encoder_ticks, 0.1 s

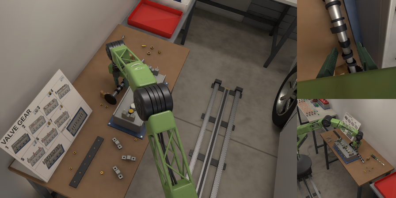R joints 2 57 57 -5 78 51, 1054 -49 34, -21 -7 -97, -76 -62 21, 53. Torso joints 548. Base. Camera 194 300 1205, 50 -31 -81, -40 -91 11
2068,2699,2692,1994,2938,2628,53,548,0,0,2048

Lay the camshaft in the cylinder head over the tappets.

2068,2701,2707,1994,2921,2629,53,548,0,0,2048
